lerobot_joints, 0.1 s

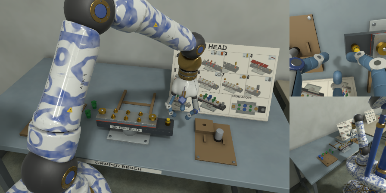R joints 25 26 -28 99 14 59 -103, 371 -335 974, -1 1 -100, 71 70 0, 38, tips 0 -27 147, 23 13 146, -23 13 146. Torso joints 516. Base. Camera -243 -196 1494, 81 -1 -59, 0 -100 1
{"j1.pos": 25.4, "j2.pos": 26.2, "j3.pos": -28.5, "j4.pos": 98.9, "j5.pos": 14.3, "j6.pos": 59.5, "j7.pos": -103.4, "grip.pos": 27, "thumb_x.pos": 0.0, "thumb_y.pos": -27.0, "thumb_z.pos": 146.7, "index_x.pos": 23.3, "index_y.pos": 13.2, "index_z.pos": 146.3, "middle_x.pos": -23.4, "middle_y.pos": 13.2, "middle_z.pos": 146.1, "t1.pos": 516.3, "forward.pos": 0.0, "left.pos": 0.0, "turn_left.pos": 0.0}

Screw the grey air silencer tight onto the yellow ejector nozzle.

{"j1.pos": 33.7, "j2.pos": 32.0, "j3.pos": -25.5, "j4.pos": 90.6, "j5.pos": 14.8, "j6.pos": 61.2, "j7.pos": -126.8, "grip.pos": 27, "thumb_x.pos": 0.0, "thumb_y.pos": -26.7, "thumb_z.pos": 146.7, "index_x.pos": 23.4, "index_y.pos": 13.2, "index_z.pos": 146.3, "middle_x.pos": -23.4, "middle_y.pos": 13.6, "middle_z.pos": 146.2, "t1.pos": 515.6, "forward.pos": 0.0, "left.pos": 0.0, "turn_left.pos": 0.0}
